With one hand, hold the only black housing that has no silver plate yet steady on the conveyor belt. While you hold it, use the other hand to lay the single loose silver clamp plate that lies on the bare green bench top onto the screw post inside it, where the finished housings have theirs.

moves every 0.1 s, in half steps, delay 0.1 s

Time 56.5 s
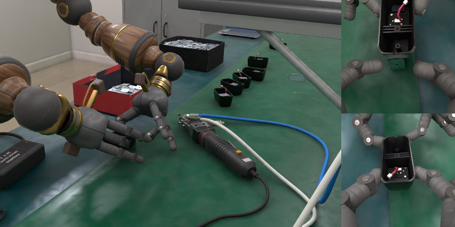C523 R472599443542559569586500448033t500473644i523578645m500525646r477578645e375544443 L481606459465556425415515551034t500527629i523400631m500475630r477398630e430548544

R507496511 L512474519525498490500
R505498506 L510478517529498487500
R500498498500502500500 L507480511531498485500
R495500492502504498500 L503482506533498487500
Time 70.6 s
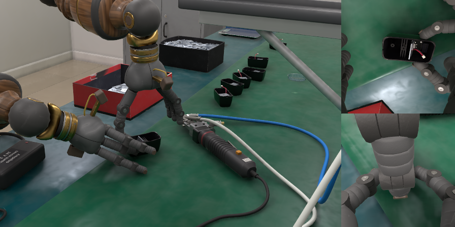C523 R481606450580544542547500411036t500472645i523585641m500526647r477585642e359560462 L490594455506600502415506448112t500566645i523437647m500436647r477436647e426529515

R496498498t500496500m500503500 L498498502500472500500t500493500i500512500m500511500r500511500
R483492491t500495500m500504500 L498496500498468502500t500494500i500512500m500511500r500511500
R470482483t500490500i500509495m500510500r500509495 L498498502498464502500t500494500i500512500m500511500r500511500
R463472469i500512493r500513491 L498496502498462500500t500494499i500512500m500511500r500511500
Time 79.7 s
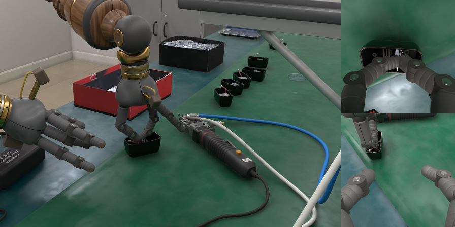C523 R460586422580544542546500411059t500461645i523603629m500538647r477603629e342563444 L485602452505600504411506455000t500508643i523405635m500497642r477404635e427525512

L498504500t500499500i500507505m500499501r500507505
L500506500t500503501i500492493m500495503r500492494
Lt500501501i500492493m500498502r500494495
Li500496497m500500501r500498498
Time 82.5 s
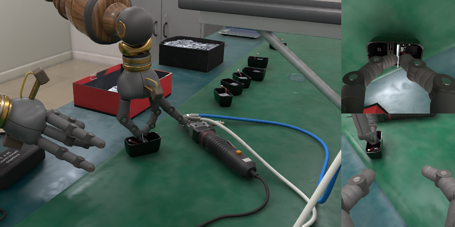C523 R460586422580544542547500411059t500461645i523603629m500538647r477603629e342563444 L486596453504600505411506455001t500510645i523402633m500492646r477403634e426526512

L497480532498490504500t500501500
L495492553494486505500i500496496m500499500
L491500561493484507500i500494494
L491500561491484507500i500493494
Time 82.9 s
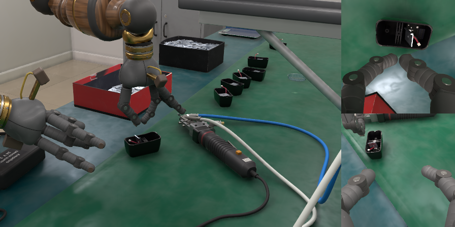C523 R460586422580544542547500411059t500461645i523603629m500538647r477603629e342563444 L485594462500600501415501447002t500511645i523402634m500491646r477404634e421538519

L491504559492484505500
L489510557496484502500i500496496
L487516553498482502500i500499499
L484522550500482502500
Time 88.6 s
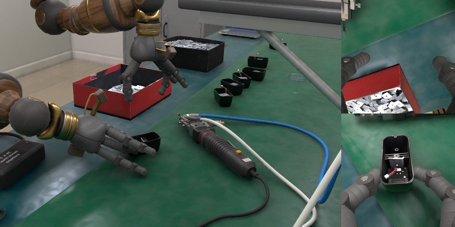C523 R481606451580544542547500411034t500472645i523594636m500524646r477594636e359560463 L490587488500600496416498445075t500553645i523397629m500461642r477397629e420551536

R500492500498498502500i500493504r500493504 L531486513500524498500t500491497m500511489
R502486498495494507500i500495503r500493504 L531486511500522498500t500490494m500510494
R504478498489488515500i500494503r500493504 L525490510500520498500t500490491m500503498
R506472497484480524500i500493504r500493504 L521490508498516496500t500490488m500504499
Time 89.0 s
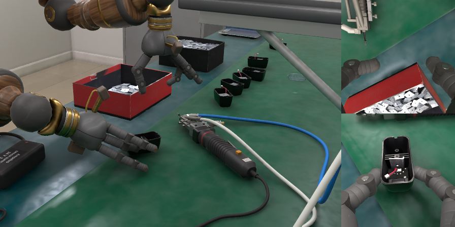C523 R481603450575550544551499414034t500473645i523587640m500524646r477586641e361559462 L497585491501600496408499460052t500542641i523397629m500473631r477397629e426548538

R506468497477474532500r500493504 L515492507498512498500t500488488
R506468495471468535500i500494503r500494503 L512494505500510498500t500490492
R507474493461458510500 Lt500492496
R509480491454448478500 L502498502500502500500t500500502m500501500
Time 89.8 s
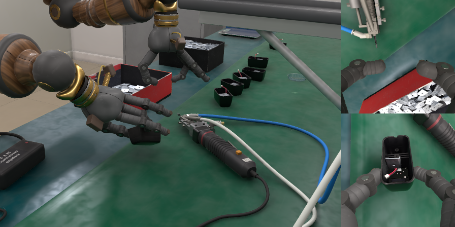C523 R485596448565565538576441472034t500473645i523578645m500524646r477578645e369554462 L499583492502600495405500468035t500530630i523399631m500477630r477399631e428547539

R510506495451464446500 Li500498498r500498498
R510504497451466448500 Li500498498
R508504501454470452500 Lr500496497
R508504503454472454500
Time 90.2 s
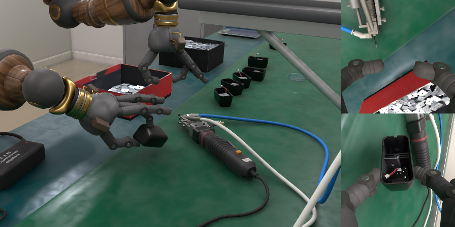C523 R487597447579551535548414516034t500473645i523578645m500524646r477578645e364557463 L499584492502600495405500468033t500527629i523402633m500476630r477400632e428547539

R507504505452474456500 Lr500497497
R507502505452476456500 Li500498498r500499499
R507502507452478456500
R507502509450480458500
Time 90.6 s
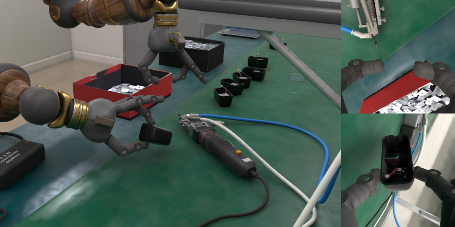C523 R489598449587535535513416553034t500473645i523578645m500524646r477578645e362558463 L499584492502600495405500468033t500527629i523403634m500476630r477397629e428547539

R509500511452482460500 Li500497498
R509498513459484464500
R507496513465488469500 Li500496497
R505494514474492478500 Li500495496
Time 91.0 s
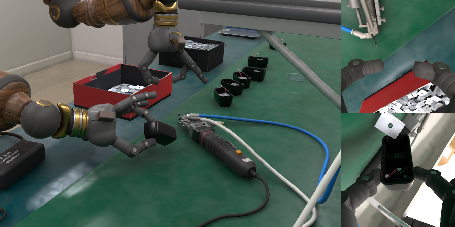C523 R491597451590522536485437576034t500473645i523578645m500524646r477578645e364557463 L499584492502600495405500468033t500527629i523401632m500476630r477397629e428547539

R503494512481494486500
R501496506489496491500
hold
hold
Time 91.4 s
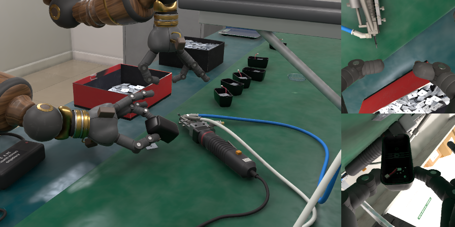C523 R492597453591519537478446581034t500473645i523578645m500524646r477578645e364557463 L499584492502600495405500468033t500527629i523397629m500476630r477397629e428547539

hold
hold
R494498497509500507500 L498500496500506500500
R489496491517504515500 L497502490500514500500
R487494485528508522500 L495502484500518500500
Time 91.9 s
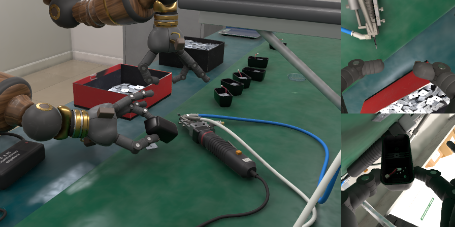C523 R491596452590522537483439578034t500473645i523578645m500524646r477578645e363558463 L499584491501600495404500472033t500527629i523397629m500476630r477397629e428547538

R484494483539512531500 L494504482502522498500
R483494485545514536500 L494504482502524498500
R483496485550518540500 L494504482500526500500
R483498485552518544500 L494504482500526500500
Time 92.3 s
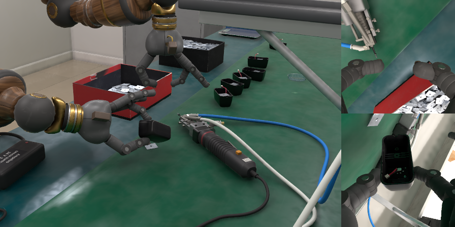C523 R487596448587533537509416554034t500473645i523578645m500524646r477578645e360559463 L498585487501600496400501490033t500527629i523397629m500476630r477397629e427546535

R483498485550518548500 L494506482500524500500
R485496485551518550500 L494504482500522498500
R484498483555518553500 L494504482502524498500
R482502482557518559500 L494504480502526500500
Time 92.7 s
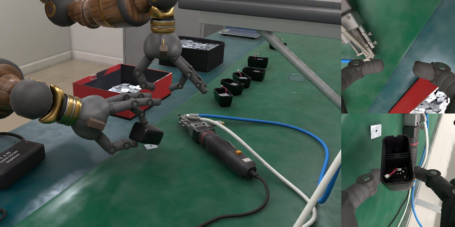C523 R483596445577549542547413515034t500473645i523578645m500524646r477578645e362558459 L497586483501600496400502509033t500527629i523397629m500476630r477397629e427544533

R480502480560520563500 L496504478500528500500
R480506480562522565500 L494506478500530500500
R478508480560522561500 L494506478502530498500
R478508480557522553500 L494506478502530498500
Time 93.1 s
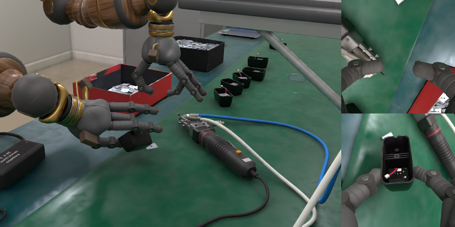C523 R478598441558559556580448471034t500473645i523578645m500524646r477578645e370550448 L496588478501600497405502531033t500527629i523397629m500476630r477397629e426542529

R476510480552522544500 L492508479500530500500
R476512480547522534500 L492510479500530500500
R476514482538520525500 L494510478500530498500
R478512482532520517500 L494512478502530498500
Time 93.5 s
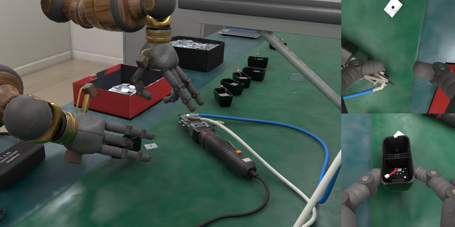C523 R473600437553552567583486446034t500473645i523578645m500524646r477578645e372544440 L495590473501600497415502552033t500527629i523397629m500476630r477397629e426541526

R479510486523522512500 L492514479502530500500
R479508486517522507500 L492516479500530500500
R483504489512522501500 L492520481500530498500
R485502491506522497500t500513496m500482495 L494524480500530498500
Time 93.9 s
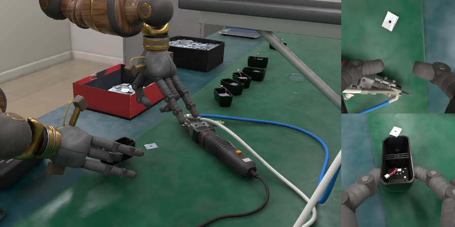C523 R469602433561545565573500432034t500473645i523578645m500524646r477578645e364550440 L493594468501600498429502571033t500527629i523397629m500476630r477397629e426538524

R490500495502514498500 L494526480500528500500
L494526480500528500500
L494526482500524498500
L495522486500518498500
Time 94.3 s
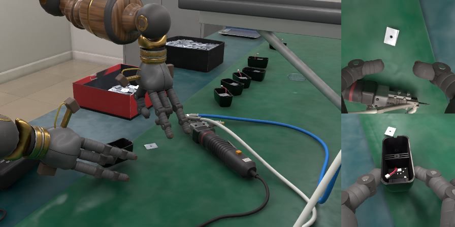C523 R468602433565544561568500427034t500473644i523578645m500525646r477578645e360554442 L492600464501600498445502584033t500527629i523397629m500476630r477397629e427535521

L497516490500514500500
L497512492500512500500
hold
L500502500500502500500
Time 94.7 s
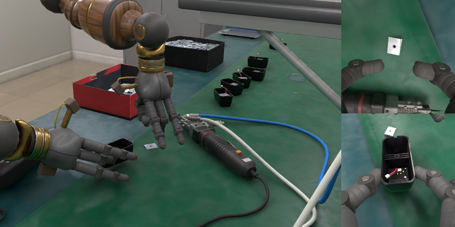C523 R468602433565544561569500427034t500473644i523578645m500525646r477578645e360554442 L491603462501600498453502588033t500527629i523397629m500476630r477397629e428534520

hold
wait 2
L498498500
L498496500500494500500
L498490500500480502500
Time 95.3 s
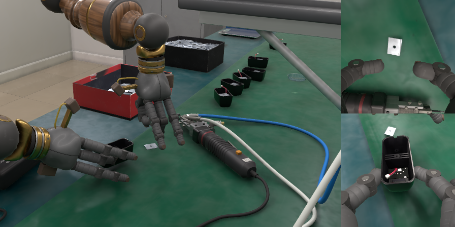C523 R468602433565544561569500427034t500473644i523578645m500525646r477578645e360554442 L491603462500600498453502588033t500527629i523397629m500476630r477397629e428534520

R500498502502502500500 L496484498501466506500
R503498506 L496478498501452508500
R507498509500504500500 L496474500501442508500
R509494511500506500500 L494470501501434510500
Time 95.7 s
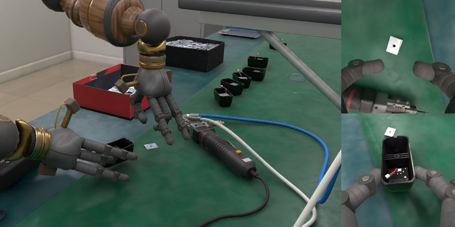C523 R468602433566544561568500426034t500473644i523578645m500525646r477578645e360554443 L491599462497600498429499570033t500527629i523397629m500476630r477397629e429532520

R509494515500506500500 L492470499501430512500
R512492517500506500500 L490474495501428512500
R512494517500508500500 L489480491501428512500
R514494517500508500500 L487484489501428512500
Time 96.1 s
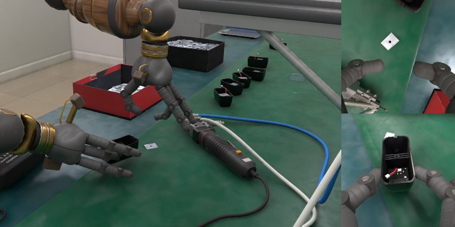C523 R471601436569544558564500423034t500473644i523578645m500525647r477578645e359556447 L489594461490599495403491524033t500527629i523397629m500476630r477397629e430531520

R514492517500506500500 L485490485499428510500
R512492517500506498500 L480498482499428510500
R509494515500506498500 L478502480501428512500
R509496513500506500500 L476504480501428512500
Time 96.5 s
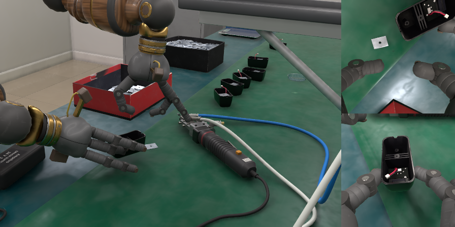C523 R474600440572544554560500420034t500473644i523578645m500525647r477578645e359558451 L485592458486598488406483470033t500527629i523397629m500476630r477397629e428533520

R507496509 L478506478501430512500
R505498508500502500500 L478510478501432510500
R503498506500502500500 L480510480501438508500
R500498504 L482510483501448508500
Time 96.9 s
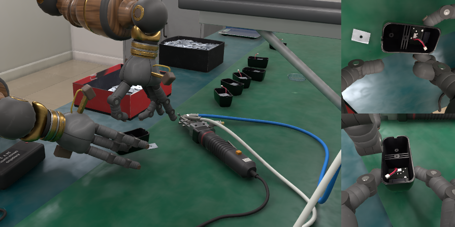C523 R475599442573544552558500418034t500473644i523578645m500525647r477578645e359558453 L480594453486597482436477427033t500527629i523397629m500476630r477397629e424537520

L487514489499462506500
L491522495498478504500
L496524498500488502500
L500512498
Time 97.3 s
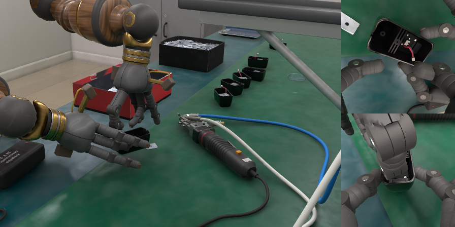C523 R475599442574544552558500418034t500473644i523578645m500525647r477578645e359558453 L478598450487597478457474414033t500527629i523397629m500476630r477397629e422539520

R500498500
L500498500
hold
hold
L502504502
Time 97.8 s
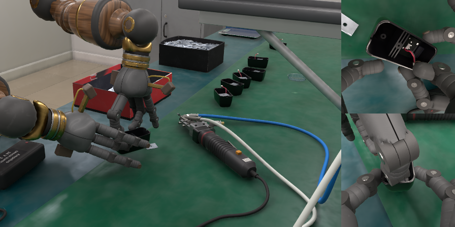C523 R476599442574544552558500418034t500473644i523578645m500525647r477578645e359558453 L478599450487597478458474413033t500527629i523397629m500476630r477397629e422539520

L502508504
L500508502
L500508502
L500506500
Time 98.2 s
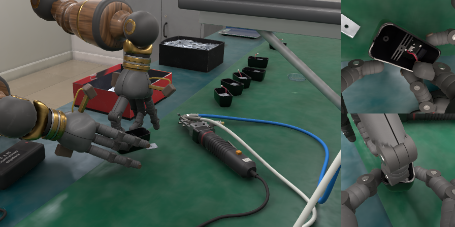C523 R476599442574544552558500418034t500473644i523578645m500525647r477578645e359558453 L478601451487597478458474413033t500527629i523397629m500476630r477397629e422539521

L500502496
L500500496
L500498496
L500496498
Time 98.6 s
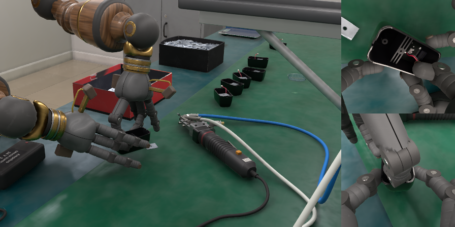C523 R476599442574544552558500418034t500473644i523578645m500525647r477578645e359558453 L478601450487597478458474413033t500526629i523397629m500476630r477397629e423538520

L500492498
L502486502
L504482504
L504482504
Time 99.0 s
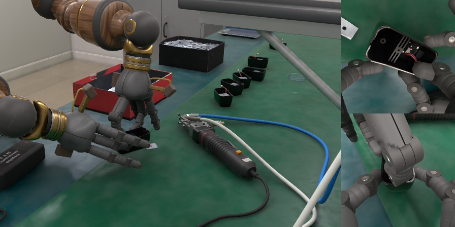C523 R476599442574544552558500418034t500473644i523578645m500525647r477578645e359558453 L479599450487597478458474413033t500526629i523397629m500476630r477397629e423538520

L504484504
hold
L500498502
hold
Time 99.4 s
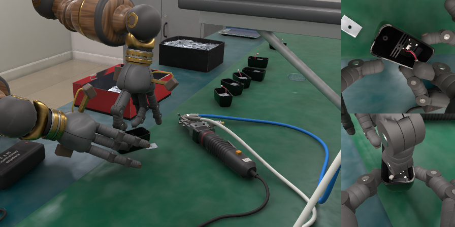C523 R476599442574544552558500418034t500473644i523578645m500525647r477578645e359558453 L480597450487597478458474413033t500526629i523397629m500476630r477397629e423538520

hold
L507484505500508500500
L513470511500518498500t500498499i500502501m500504499r500502502
R498498496 L517472513499534494500t500499500i500500499m500500501r500501500
R493498491 L517484513499548492500t500498499i500501501m500503499r500502501
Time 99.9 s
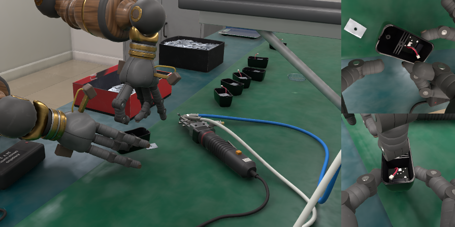C523 R475599442574544552558500418034t500473644i523578645m500525647r477578645e359558453 L482592452486597480445475420030t500526628i523399630m500478630r477398630e425536520

R491498487 L517492513501560490500t500499501i500498499m500499501r500499499
R489498485500498500500 L517496513501566490500
R488496483 L515500511499568490500
R486496483500498500500 L513502511499568490500
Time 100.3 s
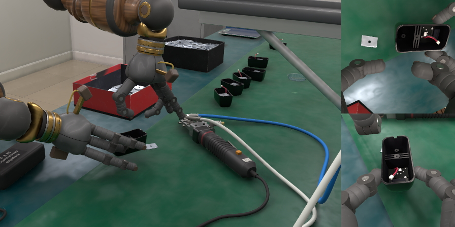C523 R473599439573544552558500419034t500473644i523578645m500525647r477578645e357558451 L486592455485598487413480455030t500525629i523397629m500477631r477397629e430530519

R486496481 L511504509499568490500
R486496481500498500500 L511504509499568488500
R486496481 L509506507499568488500
R488498483500498500500 L507510507501568490500
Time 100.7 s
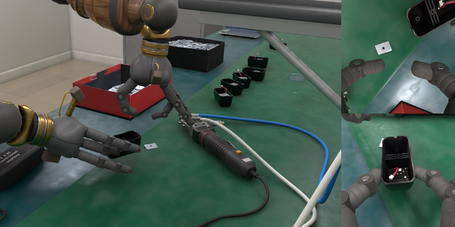C523 R470598434572544553559500419034t500473644i523578645m500525647r477578645e356558448 L488593457488599493401488505030t500525629i523398630m500477631r477397629e432527518

R491498485 L507510507501568490500
R491498489 L507510507499568488500
R493498493 L507510507499566488500
R495498494 L507510507499566490500
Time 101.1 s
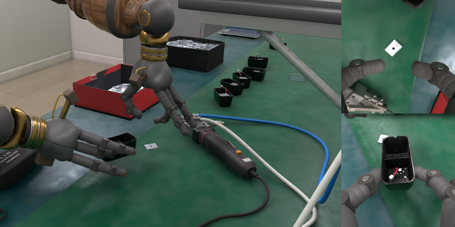C523 R468598432572544554560500420034t500473644i523578645m500525647r477578645e355558446 L490596459494600498416496554030t500525629i523398630m500477631r477397629e431528518

R498498496500498500500 L505512508499566490500
L507514505501562490500
L505514506501550492500
L503516506499540494500
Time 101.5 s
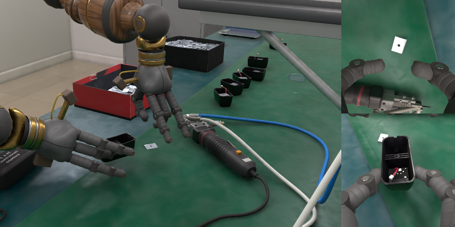C523 R468598431572544554560500420034t500473644i523578645m500525647r477578645e355558445 L492599460501600500448501585030t500525629i523398630m500477631r477397629e428531518

L500522504500524496500
L500524502500510498500
L500516500
hold
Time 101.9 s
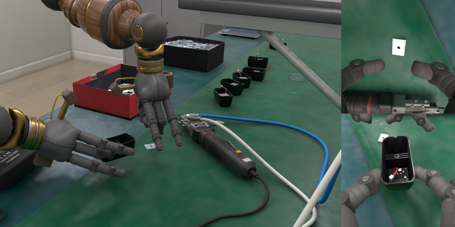C523 R468598431572544554560500420034t500473644i523578645m500525647r477578645e355558445 L492603461502600499459502591030t500525629i523398630m500477631r477397629e428532519

R498498500
hold
hold
hold
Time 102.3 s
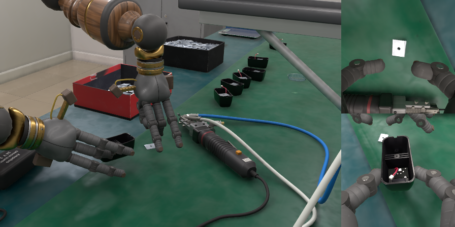C523 R468598431572544554560500420034t500473644i523578645m500525647r477578645e355558445 L492603461502600499458502591030t500525629i523398630m500477631r477397629e428532519

R500504500 L500504500
R500514500e500516500 L500514500e500514500
R500522500e498528502 L500522500e500526500
R500520500e498526502 L500522500e500526500
hold
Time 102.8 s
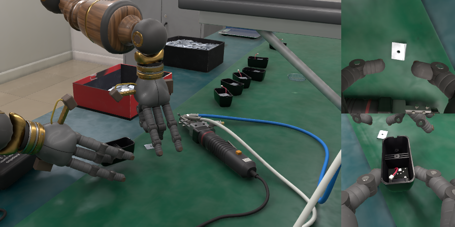C523 R468602431572544554560500420034t500473644i523578645m500525647r477578645e355562445 L492607461502600499458502591030t500525629i523398630m500477631r477397629e428536519

hold
R498498502
hold
hold
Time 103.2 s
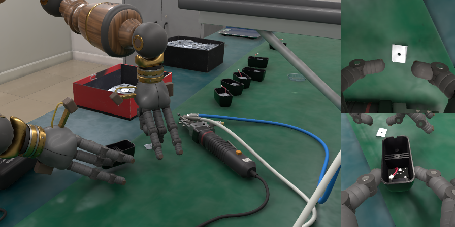C523 R468602431572544554560500420034t500473644i523578645m500525647r477578645e355562445 L492607460502600499458502591030t500525629i523398630m500477631r477397629e428536519

L500508500
L498514500
L498516502
L500516502
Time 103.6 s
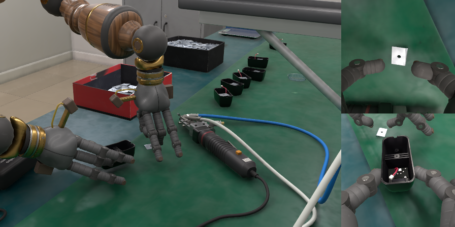C523 R468602431572544554560500420034t500473644i523578645m500525647r477578645e355562445 L492610460502600499458502591030t500525629i523398630m500477631r477397629e429535519

L500516500
L500512500
L500510500
L500508500
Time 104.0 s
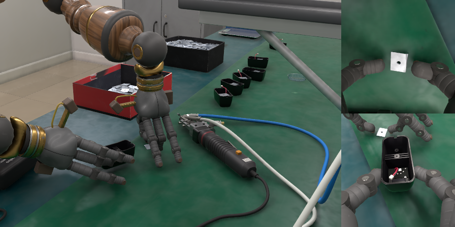C523 R468602431572544554560500420034t500473644i523578645m500525647r477578645e355562445 L492613461502600499458502591030t500525629i523398630m500477631r477397629e430533518

hold
hold
hold
Lt500495500m500505500
hold
